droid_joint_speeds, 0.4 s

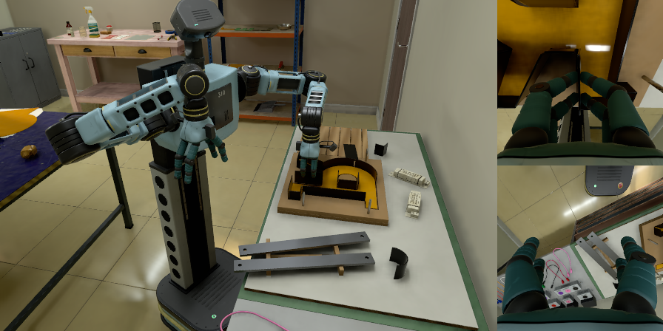R joints 128 73 -95 125 -62 109 146, 337 -270 326, 0 0 -100, 0 100 0, 112, tips 19 -66 131, 19 66 131, -19 66 131, -19 -66 131. L joints 74 59 -84 124 -101 89 1, 385 192 93, 0 0 -100, 43 -90 0, 0, tips 19 5 131, 19 -8 131, -19 -7 131, -19 6 130. Torso joints 701. Base. Camera 957 -815 794, -56 66 -50, 77 63 -3

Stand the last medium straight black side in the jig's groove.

[0.00, 0.00, 0.00, 0.00, 0.00, 0.00, 0.00, 0.00, 0.000, 0.000, 0.000, 0.000, 0.000, 0.000, 0.000, 0.000, 0.000, 0.000, 0.000, 0.000, -0.02, 0.04, -0.01, 0.05, -0.02, -0.01, -0.03, 1.00, 0.000, 0.000, 0.000, 0.000, 0.000, 0.000, 0.000, 0.000, 0.000, 0.000, 0.000, 0.000, 0.000, 0.000, 0.000, 0.000]
